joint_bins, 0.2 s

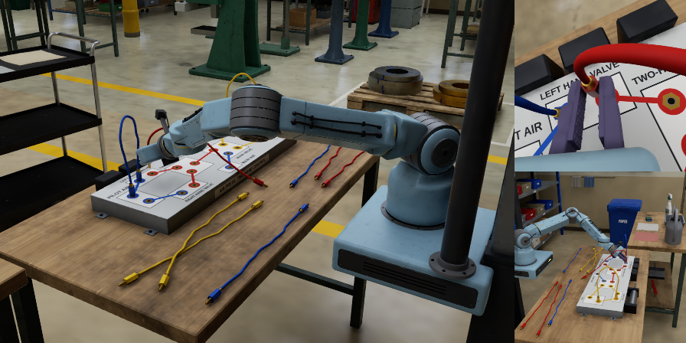R joints -51 73 -61 92 -32 -18 -76, 759 118 101, 82 -21 -53, -25 -97 0, 14. Torso joints 569. Base. Camera -180 1164 685, 46 -79 -42, -86 -50 1

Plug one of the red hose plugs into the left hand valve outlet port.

128 128 128 128 128 128 128 0 128 128 128 128
